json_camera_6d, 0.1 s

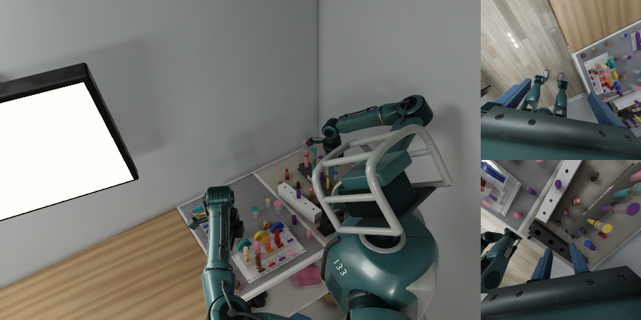R 360 48 1526, 12 78 61, 16 -62 77, 33. L -25 258 1086, 13 78 62, 18 -63 75, 110. Base. Camera 1253, -13 -78 -62
{"right": {"position": [0.360, 0.048, 1.526], "rotation": [-0.980, -0.007, 0.197, 0.158, -0.624, 0.765], "gripper": 0.033}, "left": {"position": [-0.025, 0.258, 1.086], "rotation": [-0.975, -0.013, 0.220, 0.178, -0.632, 0.755], "gripper": 0.110}, "base": [0.000, 0.000, 0.000]}

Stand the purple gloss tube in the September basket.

{"right": {"position": [0.410, 0.020, 1.552], "rotation": [-0.965, 0.239, -0.109, -0.232, -0.581, 0.780], "gripper": 0.033}, "left": {"position": [-0.025, 0.258, 1.086], "rotation": [-0.976, -0.013, 0.219, 0.179, -0.631, 0.755], "gripper": 0.110}, "base": [0.000, 0.000, 0.000]}
